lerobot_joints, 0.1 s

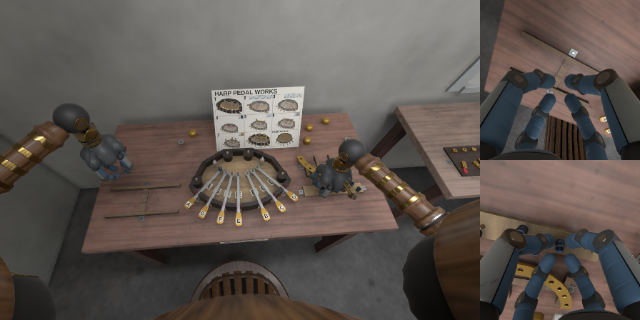R joints 93 49 -113 111 44 -87 -32, 484 -406 45, 0 0 -100, 51 86 0, 29, tips 0 -24 179, 24 0 179, 0 24 179, -24 0 179. L joints 80 65 -100 114 -117 92 19, 552 422 197, 0 0 -100, 96 -29 0, 27, tips 0 23 179, 23 0 179, 0 -23 178, -24 0 179. Torso joints 524. Base. Head -4 58. Camera 104 -5 934, 53 -4 -85, -8 -100 0
{"right_j1.pos": 92.7, "right_j2.pos": 49.4, "right_j3.pos": -112.9, "right_j4.pos": 110.6, "right_j5.pos": 44.3, "right_j6.pos": -87.0, "right_j7.pos": -31.9, "right_grip.pos": 15, "right_thumb_x.pos": 0.0, "right_thumb_y.pos": -24.4, "right_thumb_z.pos": 179.0, "right_index_x.pos": 24.4, "right_index_y.pos": 0.3, "right_index_z.pos": 178.6, "right_middle_x.pos": -0.3, "right_middle_y.pos": 23.8, "right_middle_z.pos": 178.9, "right_ring_x.pos": -24.1, "right_ring_y.pos": 0.1, "right_ring_z.pos": 178.9, "left_j1.pos": 80.0, "left_j2.pos": 65.3, "left_j3.pos": -99.7, "left_j4.pos": 113.7, "left_j5.pos": -116.5, "left_j6.pos": 91.6, "left_j7.pos": 18.5, "left_grip.pos": 14, "left_thumb_x.pos": 0.0, "left_thumb_y.pos": 23.5, "left_thumb_z.pos": 178.6, "left_index_x.pos": 23.3, "left_index_y.pos": 0.0, "left_index_z.pos": 178.8, "left_middle_x.pos": 0.1, "left_middle_y.pos": -23.2, "left_middle_z.pos": 178.4, "left_ring_x.pos": -23.8, "left_ring_y.pos": 0.4, "left_ring_z.pos": 178.7, "t1.pos": 523.8, "forward.pos": 0.0, "left.pos": 0.0, "turn_left.pos": 0.0, "pan.pos": -4.4, "tilt.pos": 58.1}

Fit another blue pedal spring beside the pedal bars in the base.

{"right_j1.pos": 92.6, "right_j2.pos": 49.0, "right_j3.pos": -113.5, "right_j4.pos": 109.4, "right_j5.pos": 43.9, "right_j6.pos": -86.0, "right_j7.pos": -32.4, "right_grip.pos": 15, "right_thumb_x.pos": 0.0, "right_thumb_y.pos": -24.5, "right_thumb_z.pos": 179.0, "right_index_x.pos": 24.5, "right_index_y.pos": 0.3, "right_index_z.pos": 178.6, "right_middle_x.pos": -0.2, "right_middle_y.pos": 23.9, "right_middle_z.pos": 178.9, "right_ring_x.pos": -23.6, "right_ring_y.pos": 0.1, "right_ring_z.pos": 179.0, "left_j1.pos": 80.0, "left_j2.pos": 65.3, "left_j3.pos": -99.7, "left_j4.pos": 113.7, "left_j5.pos": -116.5, "left_j6.pos": 91.6, "left_j7.pos": 18.5, "left_grip.pos": 14, "left_thumb_x.pos": 0.0, "left_thumb_y.pos": 22.9, "left_thumb_z.pos": 178.1, "left_index_x.pos": 22.9, "left_index_y.pos": -0.3, "left_index_z.pos": 178.2, "left_middle_x.pos": 0.0, "left_middle_y.pos": -23.5, "left_middle_z.pos": 178.6, "left_ring_x.pos": -23.3, "left_ring_y.pos": 0.3, "left_ring_z.pos": 178.8, "t1.pos": 523.9, "forward.pos": 0.0, "left.pos": 0.0, "turn_left.pos": 0.0, "pan.pos": -4.4, "tilt.pos": 58.1}
